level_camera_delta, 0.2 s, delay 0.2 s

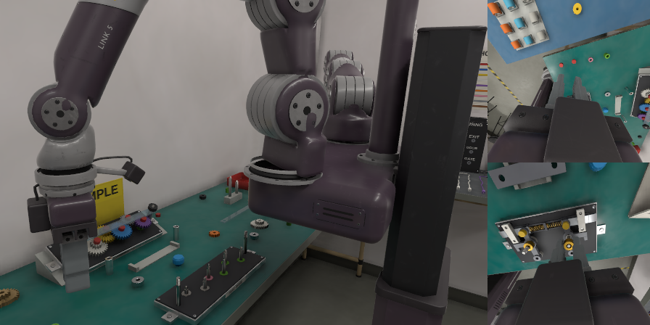R 331 382 1370, 0 100 -1, 52 1 85, 19. L -218 273 427, 0 100 0, -53 0 85, 20. Base. Camera 450, 1 24 97, 100 -4 0

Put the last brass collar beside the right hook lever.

R500507499500500500490 L500500500 B500500500
